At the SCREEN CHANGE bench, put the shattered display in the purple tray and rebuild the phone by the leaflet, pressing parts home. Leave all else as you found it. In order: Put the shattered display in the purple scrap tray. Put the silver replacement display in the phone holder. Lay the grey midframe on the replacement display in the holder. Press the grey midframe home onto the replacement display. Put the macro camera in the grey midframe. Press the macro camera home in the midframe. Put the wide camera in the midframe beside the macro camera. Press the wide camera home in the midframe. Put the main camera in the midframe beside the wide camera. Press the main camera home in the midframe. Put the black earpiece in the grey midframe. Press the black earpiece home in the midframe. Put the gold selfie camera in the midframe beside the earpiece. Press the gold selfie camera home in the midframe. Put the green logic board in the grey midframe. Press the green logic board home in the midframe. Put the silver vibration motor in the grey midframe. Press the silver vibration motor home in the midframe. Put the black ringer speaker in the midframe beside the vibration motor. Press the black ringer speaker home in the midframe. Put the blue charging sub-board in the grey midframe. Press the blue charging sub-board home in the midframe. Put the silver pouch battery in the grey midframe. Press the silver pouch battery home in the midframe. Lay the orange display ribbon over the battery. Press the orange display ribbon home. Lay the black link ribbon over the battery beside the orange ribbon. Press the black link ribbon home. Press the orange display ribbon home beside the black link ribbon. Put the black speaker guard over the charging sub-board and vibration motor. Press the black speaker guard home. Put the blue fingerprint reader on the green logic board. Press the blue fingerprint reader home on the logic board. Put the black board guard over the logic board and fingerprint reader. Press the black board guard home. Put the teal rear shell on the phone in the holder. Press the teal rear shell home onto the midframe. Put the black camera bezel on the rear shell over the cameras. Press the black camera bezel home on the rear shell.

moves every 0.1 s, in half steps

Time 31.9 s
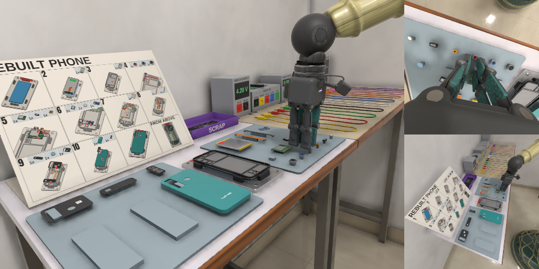C517 R555559413496600505430500429015e671461402

R500508500
R500506500
hold
R498502498
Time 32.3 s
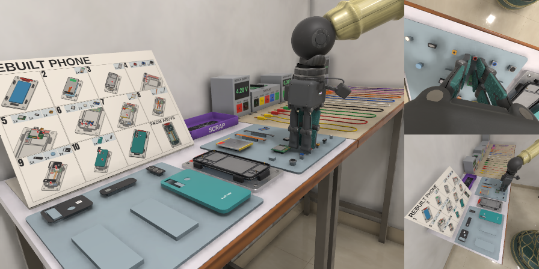C517 R555560413496600505430500429015e671461402

hold
hold
R500500500502500500493
hold
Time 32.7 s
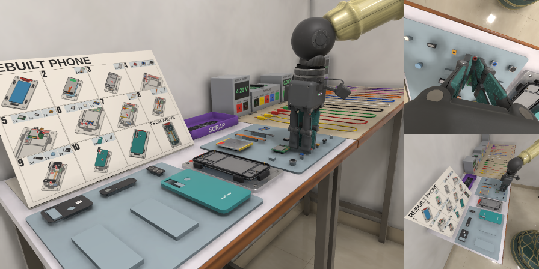C517 R555560413496600505430501429012e670461402

hold
hold
hold
R500498498500500500497
hold
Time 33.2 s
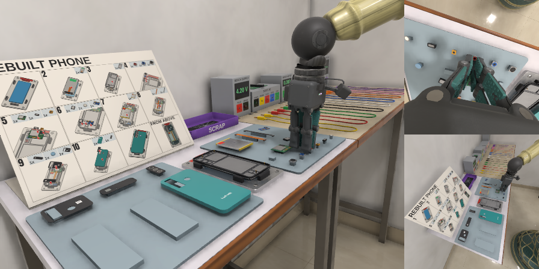C517 R555560413496600506430501429008e670460402

hold
hold
R498488500
R494476500
R472468495e482490497
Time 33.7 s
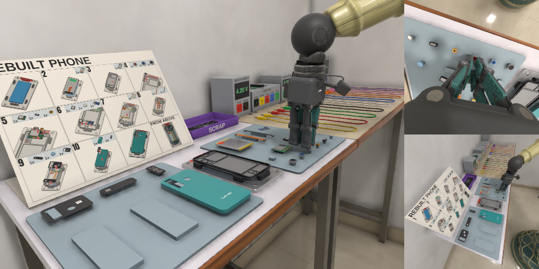C517 R555557413496600505430501429008e670460401

R446468488
R423480485
R409492482
R403500482e402488502
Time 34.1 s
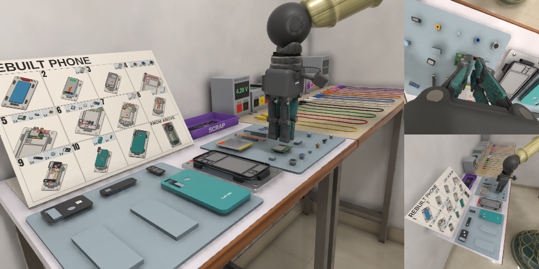C517 R539553410496600506430501429008e655455400

R401502484e404496502
R401500484498500502500e404498496
R401500482e406500492
R403500480e408502490
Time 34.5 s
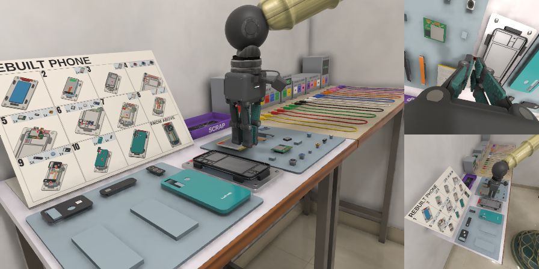C517 R517553406496600505430501429008e633454399

R409502482e414506488
R420502487e424508489
R434504489e440508492
R454510492e458508496
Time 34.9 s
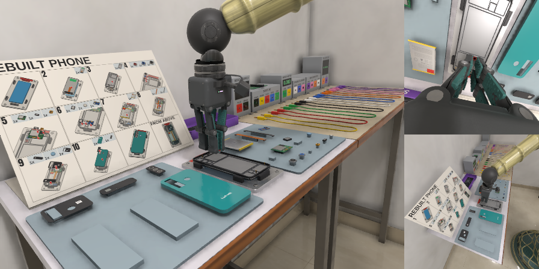C517 R500553403496600505430501429008e615456396

R472512495e474508499
R488510498
R496508498
R498506500
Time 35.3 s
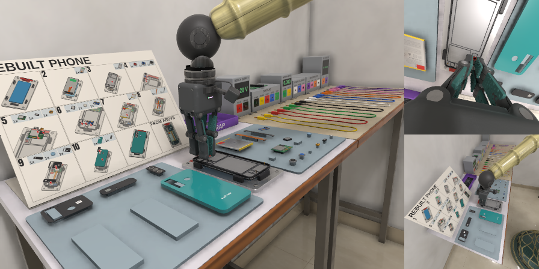C517 R496556402496600505430500429008e611457396

R500504500
hold
hold
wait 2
R500502500
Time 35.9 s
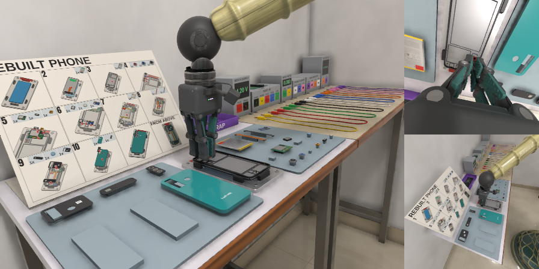C517 R496556402495600505430500429008e611457396

R500506500
hold
R500504498
hold
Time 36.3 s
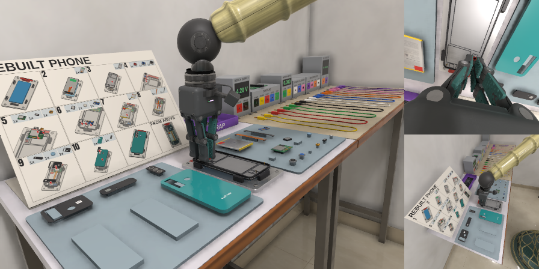C517 R496558402495600505430500429008e611457396

R500500500500500500505
hold
hold
hold
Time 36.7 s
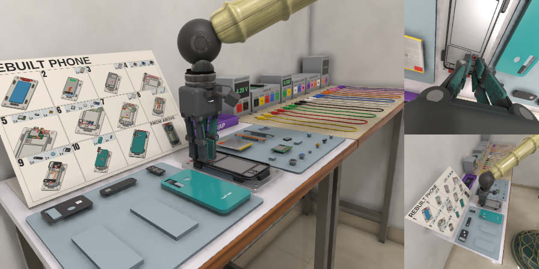C517 R496558402495600505430500429013e611457396

hold
hold
R500494498504500502500
R498490500508500506500
R498490500510500510500
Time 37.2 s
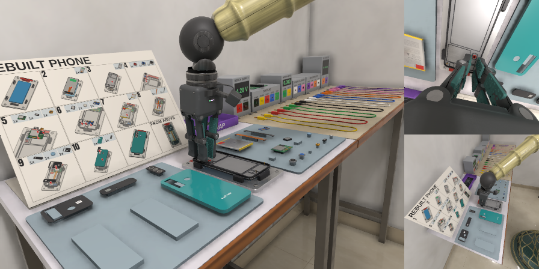C517 R495556402492599508430501429013e612456395

R498494502512500510500
R500498502508500506500
hold
hold
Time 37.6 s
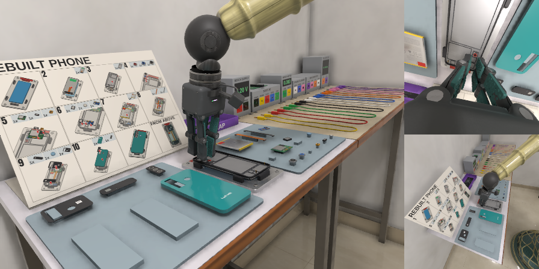C517 R495556403488598513430501429013e614453393

R500500500500500500487
hold
hold
hold
hold
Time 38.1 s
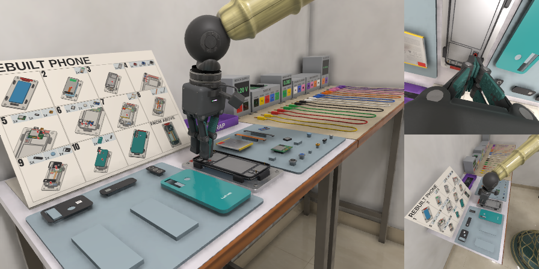C517 R495556403488598513430501429000e614453393

R500506498
R498512500502500502500
R498518500e500506506
R500518500502500502500
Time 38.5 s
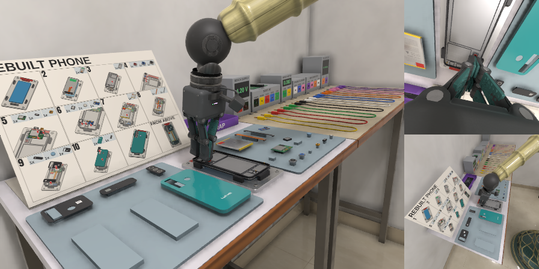C517 R495557402487598514430501429000e613453394

R498524502502500502500
R498528502502500502500
R498530502502500502500
hold
hold
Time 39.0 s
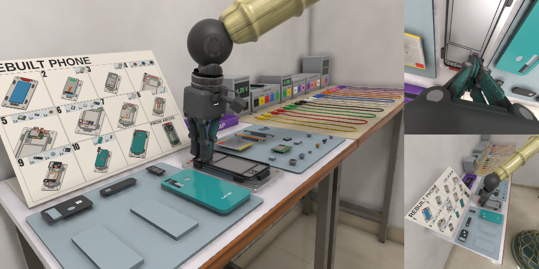C517 R495557402486598514430500429000e613453394

R498516502500500500500
R504502500498500498500
R524484501498500496500
R552468502498500496500e552488506
